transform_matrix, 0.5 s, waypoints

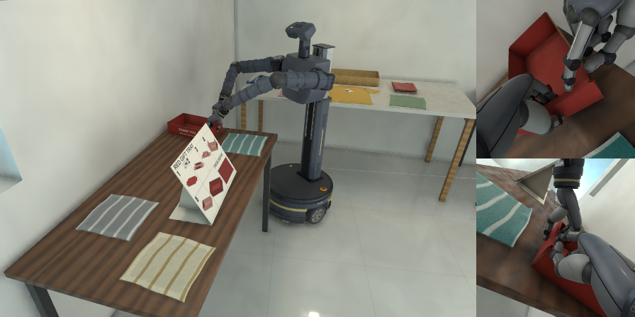R 580 -150 838, 28 24 -93, 71 60 37, 0, tips 33 78 94, 29 112 120, 5 40 64, -10 38 58, -22 37 55. L 656 -69 822, 0 0 -100, -58 82 0, 5, tips 14 -36 124, 21 -56 124, 4 -57 124, -12 -57 122, -27 -59 109. Base. Camera 1477 1629 1703, -43 -75 -50, -86 51 -1
right matrix: -0.646 0.710 0.281 0.580 0.763 0.598 0.244 -0.150 0.005 0.372 -0.928 0.838; gripper: 0.000; thumb: 0.033 0.078 0.094; index: 0.029 0.112 0.120; middle: 0.005 0.040 0.064; ring: -0.010 0.038 0.058; little: -0.022 0.037 0.055
left matrix: -0.816 -0.578 0.001 0.656 -0.578 0.816 0.000 -0.069 -0.001 -0.001 -1.000 0.822; gripper: 0.005; thumb: 0.014 -0.036 0.124; index: 0.021 -0.056 0.124; middle: 0.004 -0.057 0.124; ring: -0.012 -0.057 0.122; little: -0.027 -0.059 0.109
base: 0.000 0.000 0.000

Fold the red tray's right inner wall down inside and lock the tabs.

right matrix: -0.648 0.716 0.260 0.580 0.762 0.608 0.222 -0.149 0.000 0.342 -0.940 0.830; index: 0.030 0.102 0.124; little: -0.021 0.037 0.055
left matrix: -0.815 -0.579 0.000 0.657 -0.579 0.815 -0.001 -0.070 0.000 -0.001 -1.000 0.823; gripper: 0.007; thumb: 0.014 -0.035 0.124; index: 0.021 -0.058 0.124; middle: 0.004 -0.059 0.124; ring: -0.012 -0.059 0.122; little: -0.027 -0.061 0.109
